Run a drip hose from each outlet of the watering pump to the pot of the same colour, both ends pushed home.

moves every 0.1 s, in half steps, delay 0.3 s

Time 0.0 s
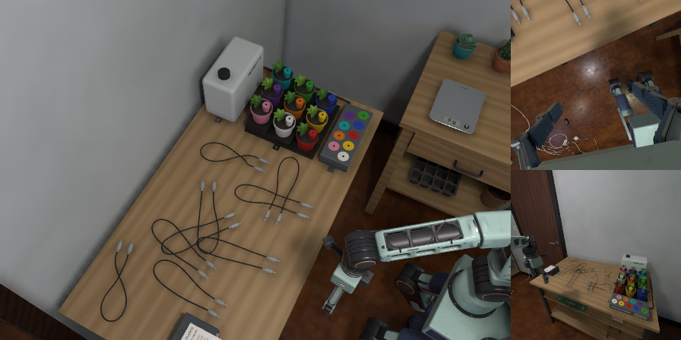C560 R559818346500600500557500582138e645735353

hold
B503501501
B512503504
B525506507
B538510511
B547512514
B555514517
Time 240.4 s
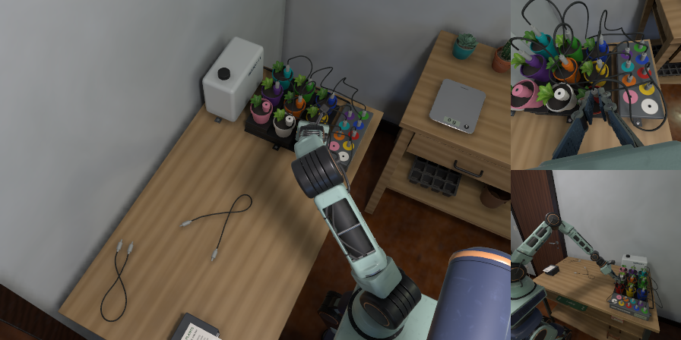C560 R552840488514576563598500479012e534725381

R503512501
R500512500
R499514498
R500516500
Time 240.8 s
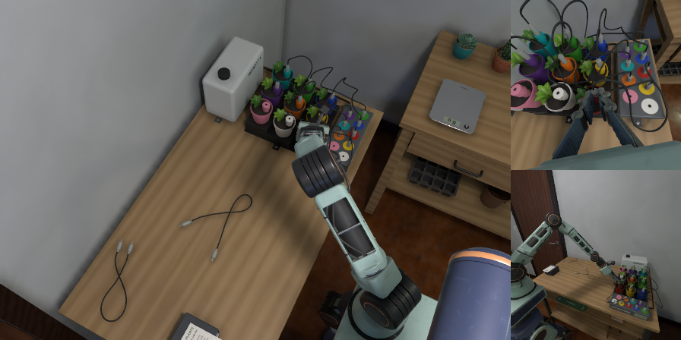C560 R552841488514576563598500478012e534726381

R501522497497500499500
R498532494493500500500
R499546491490500499500
R498552489488500501500
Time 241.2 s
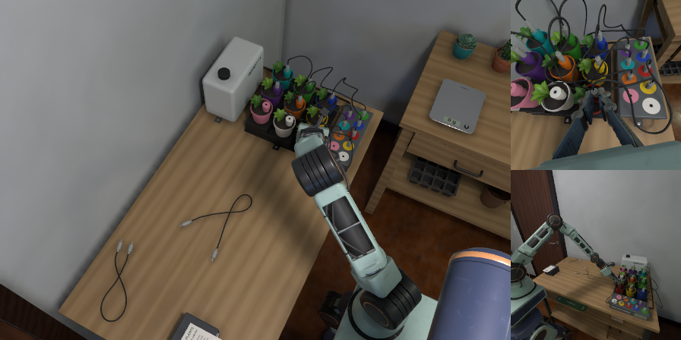C560 R553843488514576563598500478012e534727383

R499558488
R499552488486500500500
R498552487
R497546488
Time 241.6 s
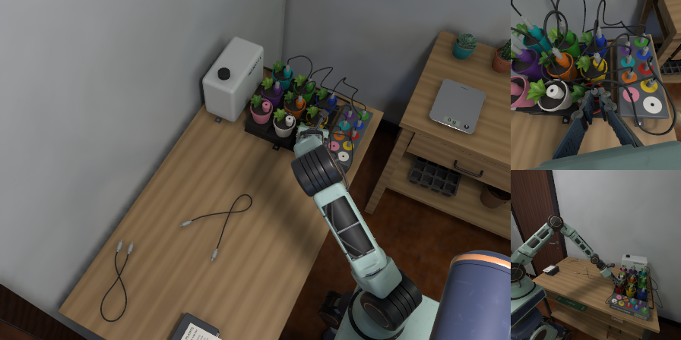C560 R553846488514576563598500478013e534729384

R498520494494498502500
R497496499501498502500
R497490499503498501500
hold
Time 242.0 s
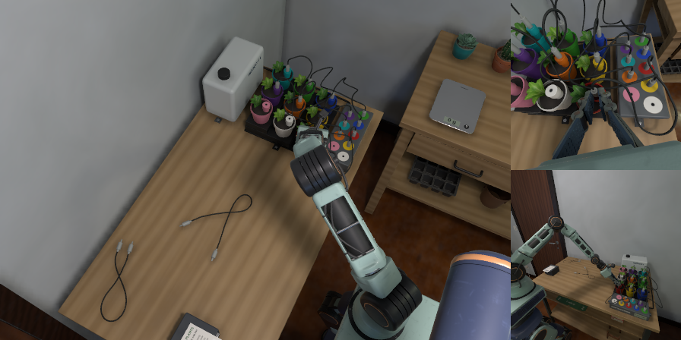C560 R553847488514577563598500478012e534730385

hold
R497494499503500501512
R499498498
R499502498
R501500497
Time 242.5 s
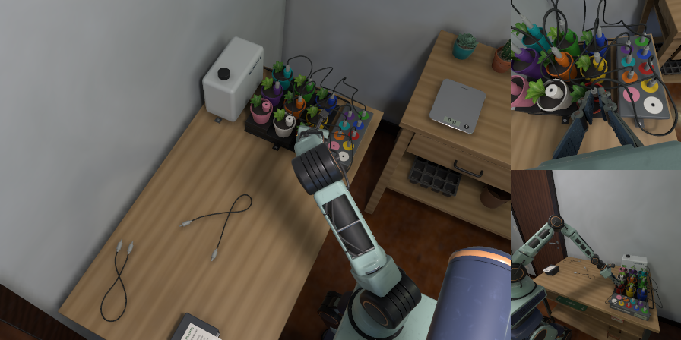C560 R553847488514576563598500479012e534728384

R497478485496500501500
R487458466489500502500
R463456438477500508500
R441470416465502512500
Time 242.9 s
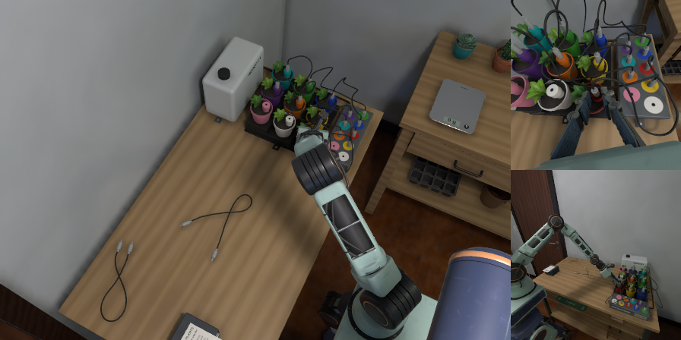C560 R552846487514576564598501479024e534728384

R427488409457504512500e479482454
R417504409456504513500e479496473
R417518416456502513500e489506495
R417522416454502514500e492512510
